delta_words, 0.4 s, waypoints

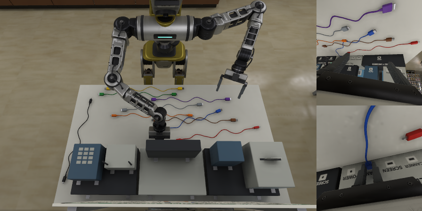R -4 1025 250, -1 82 -57, 100 0 -1, 17. L 379 901 519, -25 74 -63, 90 -6 -43, 110. Base. Camera 1864, -1 90 44, 100 1 0

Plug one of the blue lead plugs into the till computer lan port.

R near 1 tipnear 1 open 16 L left 26 down 8 near 44 tipaway 1 cw 7 close 19 B500500500
